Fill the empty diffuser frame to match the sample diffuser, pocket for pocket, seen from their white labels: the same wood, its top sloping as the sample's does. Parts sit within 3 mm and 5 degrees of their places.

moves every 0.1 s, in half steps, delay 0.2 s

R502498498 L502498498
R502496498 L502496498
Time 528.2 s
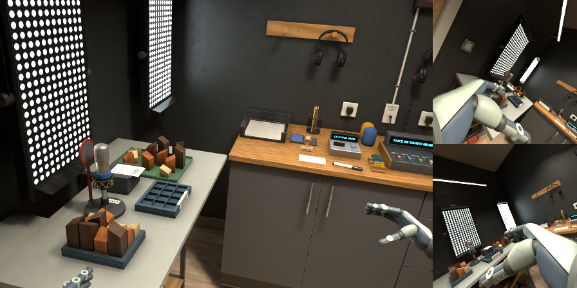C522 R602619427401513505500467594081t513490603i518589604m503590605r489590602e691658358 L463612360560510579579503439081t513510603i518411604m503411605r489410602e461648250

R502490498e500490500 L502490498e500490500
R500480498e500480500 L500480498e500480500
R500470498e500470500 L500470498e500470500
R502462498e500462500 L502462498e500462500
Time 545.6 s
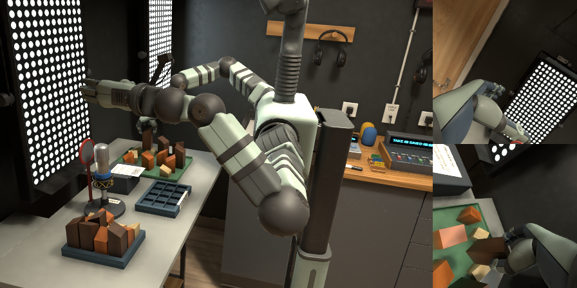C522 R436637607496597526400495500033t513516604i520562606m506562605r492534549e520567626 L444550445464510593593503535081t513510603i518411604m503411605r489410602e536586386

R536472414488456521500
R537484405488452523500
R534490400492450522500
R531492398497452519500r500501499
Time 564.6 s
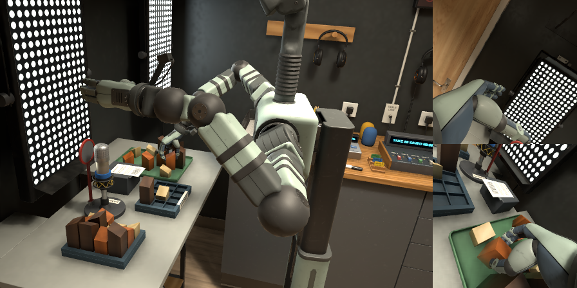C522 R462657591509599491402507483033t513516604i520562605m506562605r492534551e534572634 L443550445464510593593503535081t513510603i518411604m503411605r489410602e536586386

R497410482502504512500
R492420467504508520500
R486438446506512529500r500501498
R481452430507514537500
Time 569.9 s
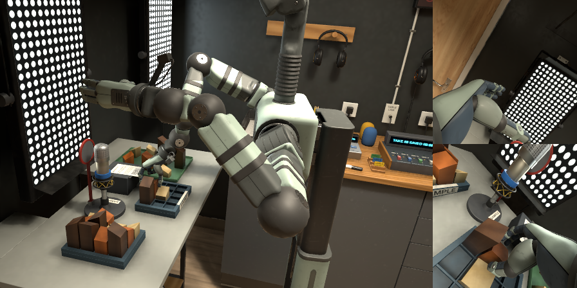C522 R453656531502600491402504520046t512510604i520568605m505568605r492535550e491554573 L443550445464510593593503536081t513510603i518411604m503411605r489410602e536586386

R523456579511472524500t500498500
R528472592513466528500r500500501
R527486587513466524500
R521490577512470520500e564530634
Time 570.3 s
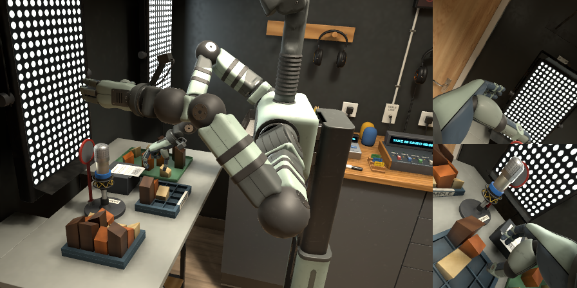C522 R457645544488599497401488503050t512508604i520571605m505571605r492534555e500548591 L444550445464510593593503535081t513510603i518411604m503411605r489410602e536586386

R516492574512472518500e584550643
R514492575513470516500e609574646
R512490575515470513500e624588629
R509490580515470513500
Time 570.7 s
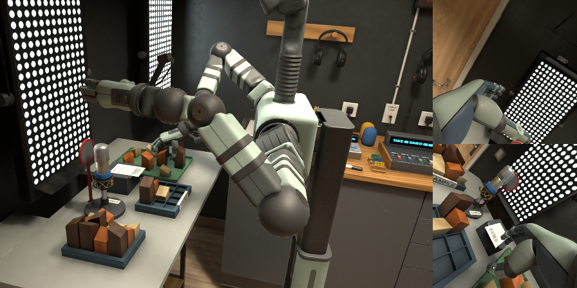C522 R460643561474597501405475480051t512508604i520571605m505571605r492534555e518558621 L443550445464510593593503535081t513510603i518411604m503411605r489410602e536586386

R504488593517466513500
R498488606519460513500
R492492607518458509500
R488496608515458505500
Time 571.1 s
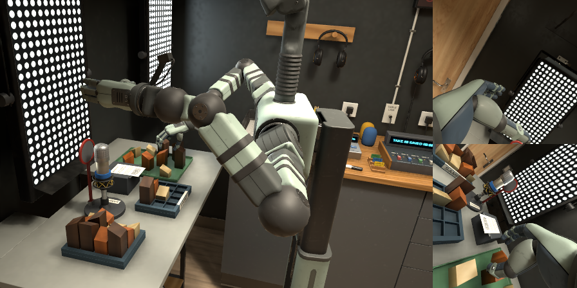C522 R461641580465593505416470455051t512508604i520571605m505571605r492534555e549579638 L444549445464510593593503535081t513510603i518411604m503411605r489410602e536586386

R482500607515458501500
R476504606514458497500
R471506601511460496500
R469508595509464494500
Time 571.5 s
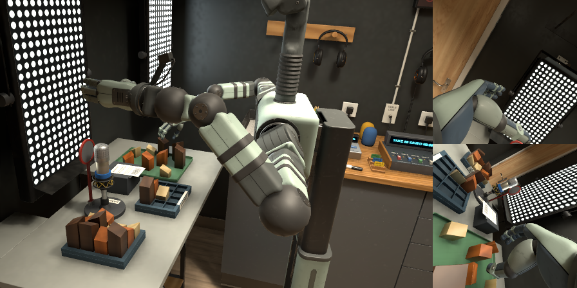C522 R457640603460592503435474428051t512508604i520571605m505571605r492534555e556587639 L444549446464510593593503535081t513510603i518411604m503411605r489410602e536586386

R475512580507470497500
R483518558506476497500
R491518536504486497500
R497514517502494500500
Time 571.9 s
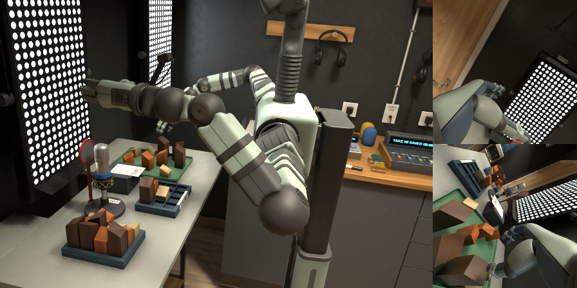C522 R451643622463593499454481413051t512508604i520571605m505571605r492534555e542575636 L443550446464510593593503536081t513510603i518411604m503411605r489410602e536586386

hold
R502500500
R502498500500500500500
hold
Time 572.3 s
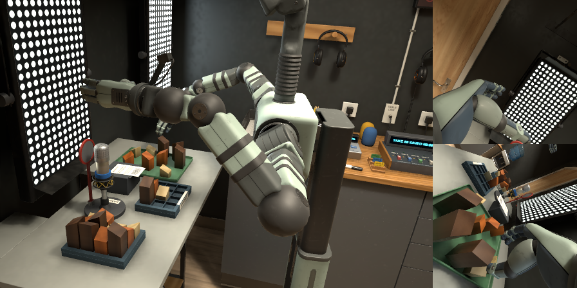C522 R450646625464593498459482411051t512508604i520571605m505571605r492534555e539575636 L444549446464510593593503536081t513510603i518411604m503411605r489410602e536586386

hold
R502510498
R502522498
R502538500
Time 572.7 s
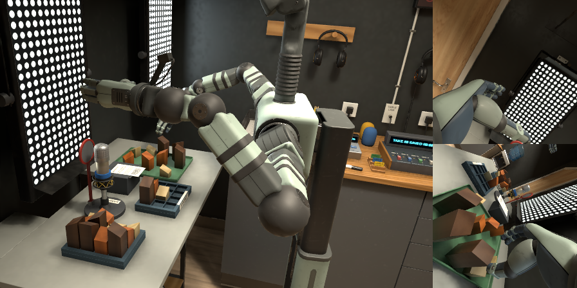C522 R450646625464593498459482411051t512508604i520571605m505571605r492534555e538575636 L444550446464510593593503536081t513510603i518411604m503411605r489410602e536586386

R502546500502500500500t500502500i500498500m500498500
R502540500t500506500i500495500m500495500
R502526500t500509500i500492500m500492500
R504514499t500505500i500495500m500495500
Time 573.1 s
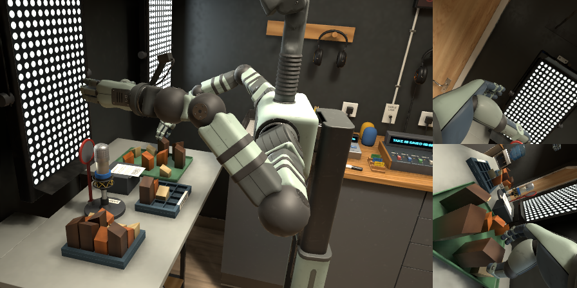C522 R450655625465594499459483410049t512508604i520570605m505570605r492534555e535578635 L444550446464510593593503536081t513510603i518411604m503411605r489410602e536586386

Rt500504500i500495500m500495500
Rt500499500i500499500m500499500
Rt501506499i500497499m500497499
Rt501512498i499495499m500495498r500500498
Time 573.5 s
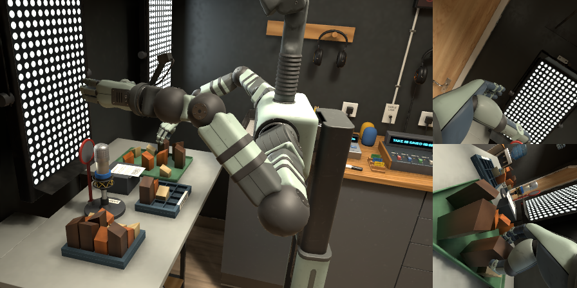C522 R450657625465593499459483410037t512514604i520563605m505564605r492534555e535579635 L444550446464510593593503536081t513510603i518411604m503411605r489410602e536586386

Rt501516497i499493499m500493498
R502496500r500500497
R502490500t501515497i499492499m500492498
R502484500r500500498
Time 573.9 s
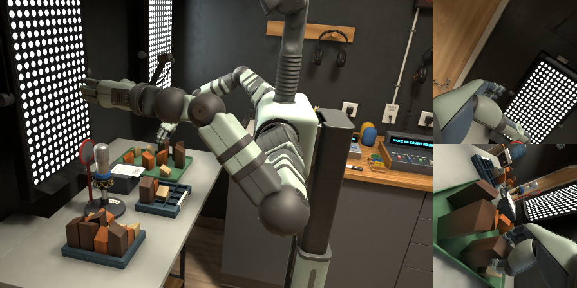C522 R450657625465594499459483410034t513516604i520563605m505563605r492534553e535579635 L444550446464510593593503536081t513510603i518411604m503411605r489410602e536586386

R502474500r500500498
R502464498r500500498
R502450489
R503440481502500500500t501516497r500501498
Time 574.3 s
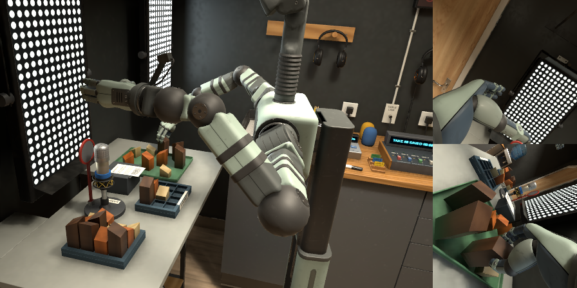C522 R450653625464593499459483410034t513516604i520562605m505562605r492534551e536577635 L444550446464510593593503536081t513510603i518411604m503411605r489410602e536586386

R499426464504498501500
R498424447506496501500e514472497
R496434427508496500500r500501498e503472493
R495452411508494500500
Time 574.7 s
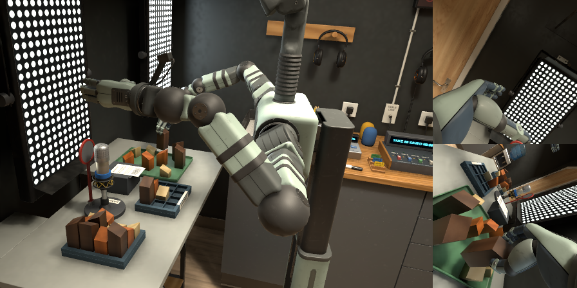C522 R449640620464593501460485410034t513516604i520562605m505562605r492535549e540571635 L444549446464510593593503535081t513510603i518411604m503411605r489410602e536586386

R495468397508492500500
R497478391508492500500
R501484386506492501500
R505486387504490499500
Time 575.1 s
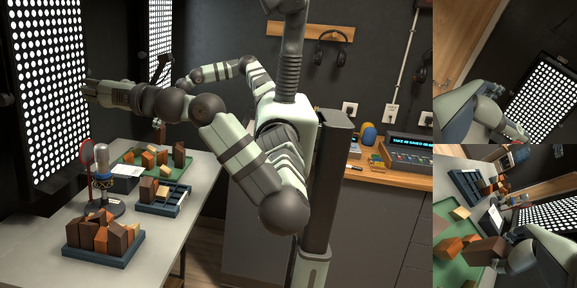C522 R448631597464593505465492407034t513516604i520562605m505562605r492536547e537564632 L444550446464510593593503536081t513510603i518411604m503411605r489410602e536586386

R509486388502490498500
R513488388500490498500e458478471
R516490391496488499500
R520492392494488499500
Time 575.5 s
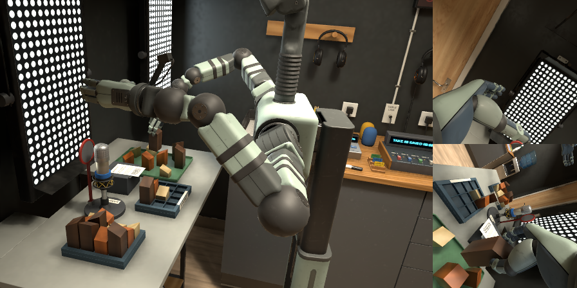C522 R448628576464593505470494405034t513516604i520562605m505562605r492536547e529557626 L444550445464510593593503536081t513510603i518411604m503411605r489410602e536586386

R523496396492488500500
R524504402489488498500
R521512419489490498500
R517516438492494500500
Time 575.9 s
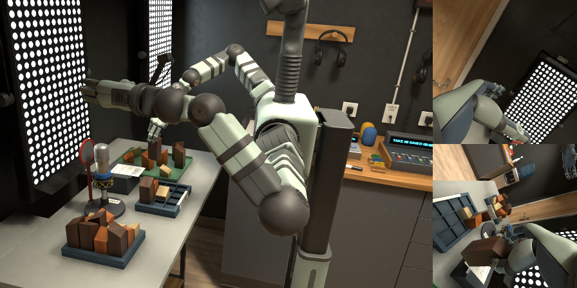C522 R452628552465594498479490403034t513516604i520562605m505562605r492536547e520554620 L444550445464510593593503536081t513510603i518411604m503411605r489410602e536586386

R511516463496496501500
R507514482498498500500
R505508495
R504502501
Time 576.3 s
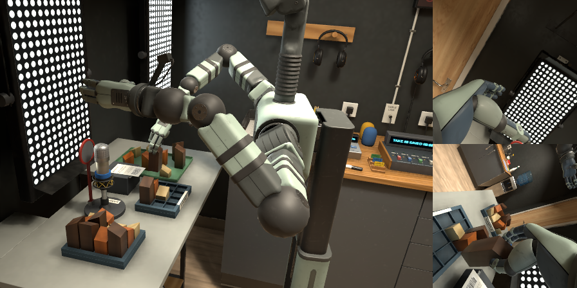C522 R455631540466594492483485403034t513516604i520562605m505562605r492536547e514555616 L443550445464510593593503536081t513510603i518411604m503411605r489410602e536586386

hold
hold
hold
hold
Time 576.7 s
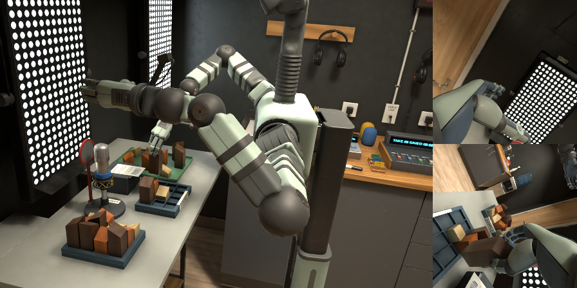C522 R455632540466594492483485403034t513516604i520562605m505562605r492536547e514555616 L444550445464510593593503536081t513510603i518411604m503411605r489410602e536586386

hold
R503500504
Rt500516497i500493499m500493499r500501500
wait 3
R503504504
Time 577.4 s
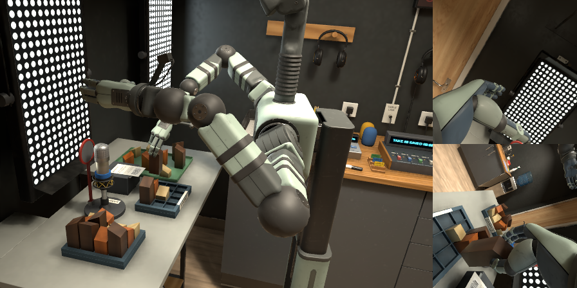C522 R455632540466594492483485403034t512516604i520562605m505563606r492536547e514556616 L444550445464510593593503536081t513510603i518411604m503411605r489410602e536586386

R503512504498502498500
R503530504498504498500
R503548504500504500500
R503562504500502500500e475540499
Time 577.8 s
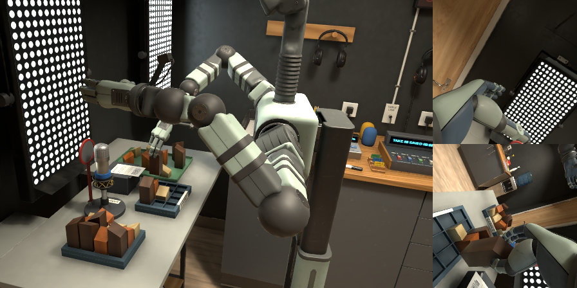C522 R455634540467594491482484403034t512516604i520562605m505563606r492537547e513557616 L444550445464510593593503536081t513510603i518411604m503411605r489410602e536586386

R500562502e475542499
R500546502e481532497
R502524502
R504508501
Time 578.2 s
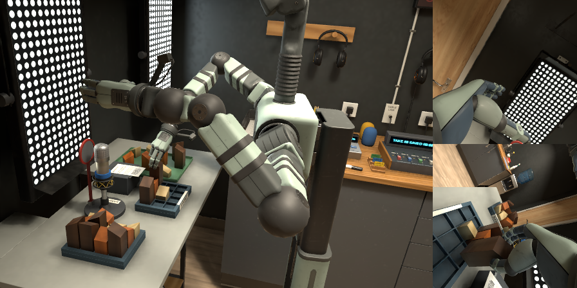C522 R455647540467594491480484403034t512516604i520562605m505563606r492537547e508565616 L443550445464510593593503536081t513510603i518411604m503411605r489410602e536586386

hold
hold
hold
R500502502
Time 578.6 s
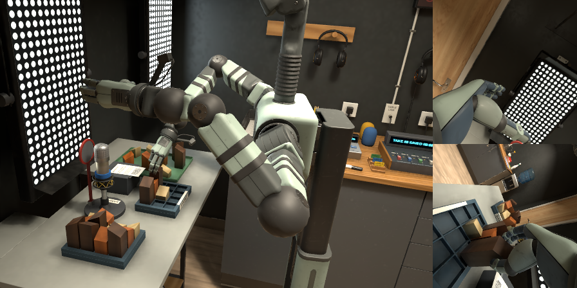C522 R455649540467594491480484403034t512516604i520562605m505563606r492537547e508566616 L444550445464510593593503536081t513510603i518411604m503411605r489410602e536586386

R502506502498502502500t502515497
R505512503
R505516503
R502516502
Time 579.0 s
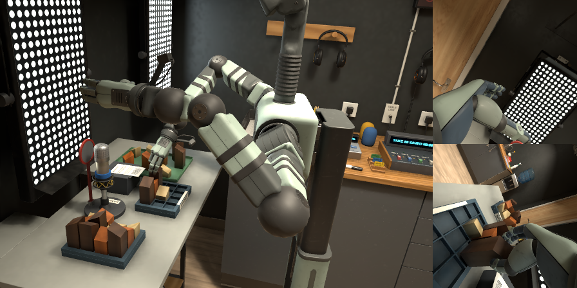C522 R455651540466594491480483403034t512516604i520562605m505563606r492537547e508567616 L443550445464510593593503536081t513510603i518411604m503411605r489410602e536586386

R502514502
hold
hold
hold
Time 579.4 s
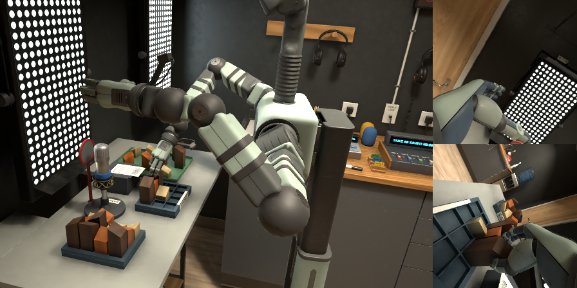C522 R455654541466594491480483403034t512516604i520562605m505563606r492537547e507569616 L444550445464510593593503536081t513510603i518411604m503411605r489410602e536586386

Rt501508499i500496499m500496499
R502498502t501500500i500499500m500499500
Rt500499500i500501500m500501500
hold
Rt499500500i500501500m500501500
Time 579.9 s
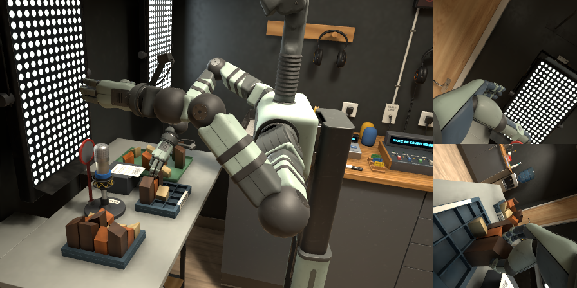C522 R455654541466594491480484403036t513515605i520563605m505563606r492537547e507569616 L444550445464510593593503536081t513510603i518411604m503411605r489410602e536586386

R502498502t500499500i500502500m500501500
R502492502t500495500i500505500m500505500
R500484502i500505500m500505500r500499504
R501464506
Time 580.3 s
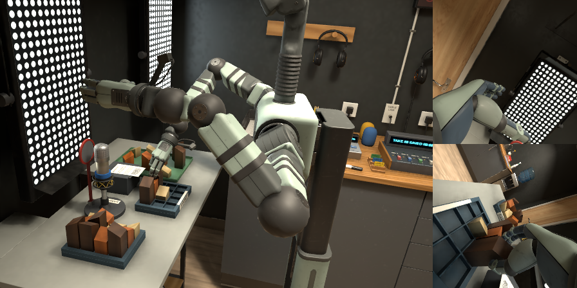C522 R455653541466594491480484403039t512513605i520565605m505565606r492537547e507568616 L444550445464510593593503536081t513510603i518411604m503411605r489410602e536586386

R498444513500502500500t500499500i499500500m500500499r500499504
R493434526t500498500i499502500m500502500r500499504
R484436544502504498500m500502500r500499504
R474456566504508497500r500499503
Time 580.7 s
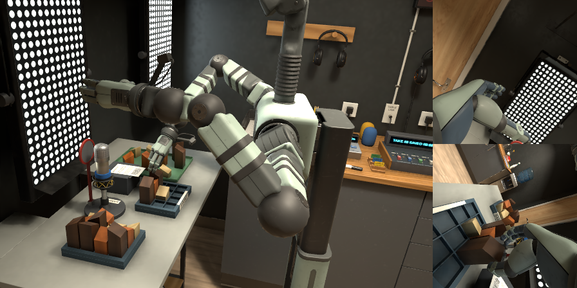C522 R454645542466594491479484404047t512509605i520569605m505569605r492535551e512562618 L443550445464510593593503535081t513510603i518411604m503411605r489410602e536586386

R467480584504508497500r500499502
R459500595506510497500
R456512600506510497500e509516515
R458518600506510497500e505520513
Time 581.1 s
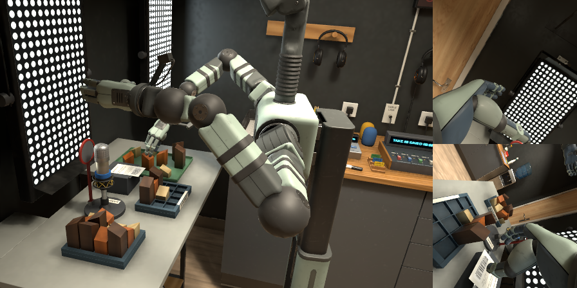C522 R447638560468595496473487405050t512508605i520571605m505571606r492534555e518560622 L444550445464510593593503536081t513510603i518411604m503411605r489410602e536586386

R460520599506510497500
R458518600506510499500
R458518600506510499500
R458520598506510499500
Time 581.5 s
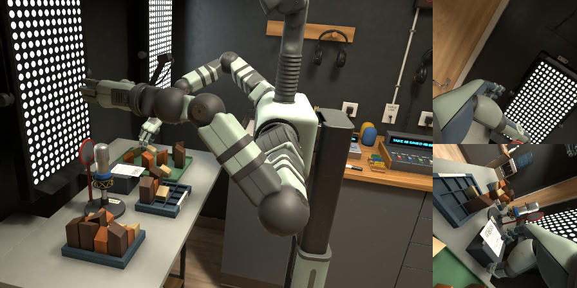C522 R437642582470595502466491406050t512508605i520571605m505571606r492534555e518564624 L444550445464510593593503536081t513510603i518411604m503411605r489410602e536586386

R458520598506510499500
R458520600506510499500
R460524597506510499500
R460530591506510499500
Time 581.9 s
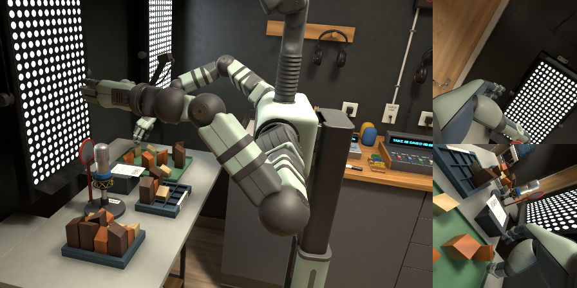C522 R429646600471595508460495409050t512508605i520571605m505571606r492534555e514569622 L444550445464510593593503536081t513510603i518411604m503411605r489410602e536586386

R465534582506510499500
R474538564
R482538544502504500500
R492532524502504500500
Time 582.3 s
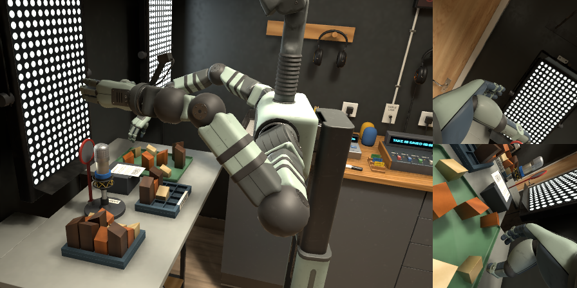C522 R420654621473596513454499411050t512508605i520571605m505571606r492534555e506580618 L443550445464510593593503536081t513510603i518411604m503411605r489410602e536586386

R498522509502502502500
R503510504
hold
R502498500
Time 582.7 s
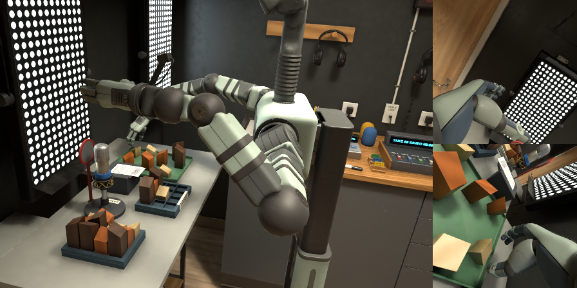C522 R419660624474595514453500412050t512508605i520571605m505571606r492534555e503586617 L444550445464510593593503536081t513510603i518411604m503411605r489410602e536586386

hold
hold
hold
hold
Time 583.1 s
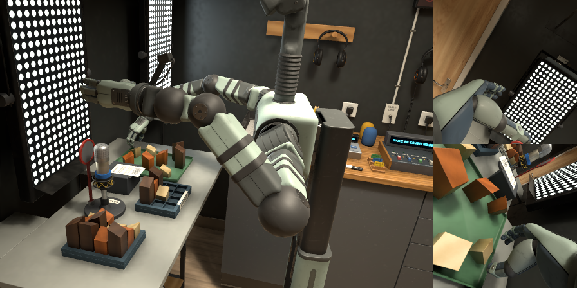C522 R419660624474595515452500412050t512508605i520571605m505571606r492534555e503586617 L444550445464510593593503536081t513510603i518411604m503411605r489410602e536586386

R504498497
hold
hold
R504498499
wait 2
R504508499
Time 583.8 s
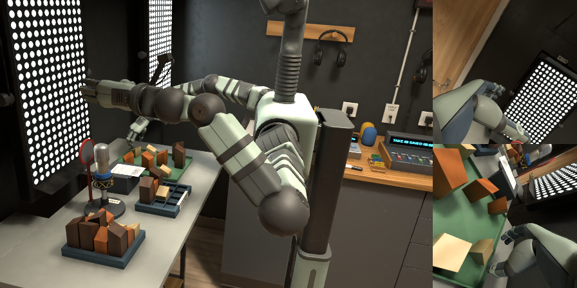C522 R419660624474595515453500412050t512508605i520571605m505571606r492534555e504585617 L444550445464510593593503536081t513510603i518411604m503411605r489410602e536586386

R504520499
R502534500
R502542500t500501500i500499500m500498500
R504538499502502500500t500505500i500495500m500495500
